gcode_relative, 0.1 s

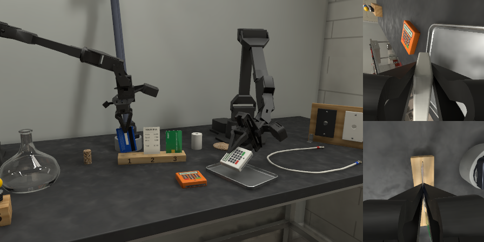R 149 -42 113, -6 10 -99, -97 24 9, 0. L 345 233 60, 24 -78 -58, -19 55 -82, 17. Camera 1047 -250 344, -89 40 -22, 41 91 1

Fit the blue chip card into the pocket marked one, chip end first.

T1 G91 G1 X-0.2 Y1.3 Z-1.1 A0.2 B-0.1 C-0.1 S0.0
T2 G91 G1 X0.0 Y0.0 Z0.0 A0.0 B0.0 C0.0 S7.2
